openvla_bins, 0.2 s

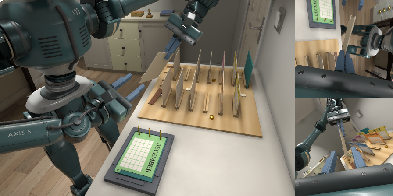R -39 -43 589, 62 -54 57, 74 64 -20, 40. L 64 -144 673, -53 75 41, -75 -63 20, 1. Base. Camera 521, -6 -83 -56

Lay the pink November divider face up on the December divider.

133 123 133 128 129 128 94 116 139 115 127 128 129 1 128 128 128
